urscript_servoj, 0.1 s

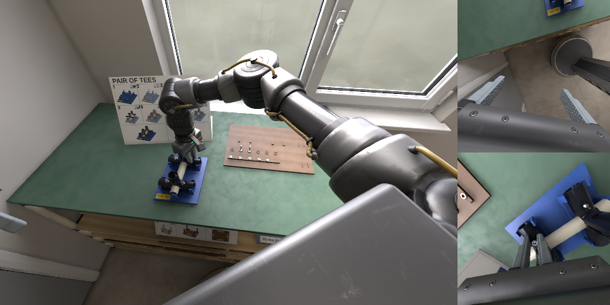R joints 89 5 -110 69 -71 6 122, 587 -87 77, 0 0 -100, -54 84 0, 15. L joints 136 42 -119 127 -73 28 -69, 421 291 334, 0 0 -100, -87 -50 0, 110. Torso joints 765. Base. Camera 120 -32 655, 57 -27 -77, -43 -90 0
servoj([1.5591, 0.0909, -1.9205, 1.2030, -1.2376, 0.1105, 2.1289]) # right
rq_move(221) # right
servoj([2.3792, 0.7355, -2.0853, 2.2190, -1.2690, 0.4946, -1.2119]) # left
rq_move(0) # left
set_torso([0.765])
set_base([0.000, 0.000, 0.0000])

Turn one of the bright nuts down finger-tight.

servoj([1.5959, 0.0794, -2.0073, 1.2193, -1.1673, 0.1671, 1.7881]) # right
servoj([2.3787, 0.7363, -2.0858, 2.2198, -1.2687, 0.4936, -1.2120]) # left
set_base([0.000, 0.000, -0.0001])
